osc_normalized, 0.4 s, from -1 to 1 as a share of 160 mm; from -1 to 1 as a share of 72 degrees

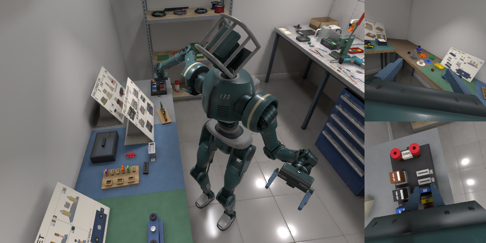R -103 -788 71, -25 -37 -90, -83 56 0, 28. L 272 484 308, 99 11 -7, 11 -99 5, 110. Base. Camera 799 581 1029, -48 -59 -65, -76 65 -4

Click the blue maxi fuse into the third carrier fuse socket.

[0.001, 0.001, -0.059, 0.000, 0.000, 0.000, 0.66, 0.000, 0.000, 0.000, 0.000, 0.000, 0.000, -1.00, 0.000, 0.000, 0.000]
